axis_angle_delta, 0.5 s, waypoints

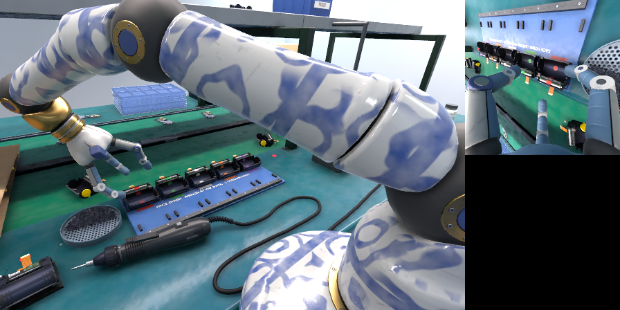R 584 146 86, -15 -57 -81, 42 71 -57, 80, tips 0 -48 147, 42 24 147, -42 24 147. Base. Camera 41 283 399, 69 -57 -44, -63 -78 3

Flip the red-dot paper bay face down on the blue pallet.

position: 0.0 3.0 -2.2; rotation: -0.34 0.40 0.85 22.7; gripper: 8.0; thumb: 0.0 0.0 0.0; index: 0.0 0.0 0.0; middle: 0.0 0.0 -0.1
base: 0.0 0.0 0.0
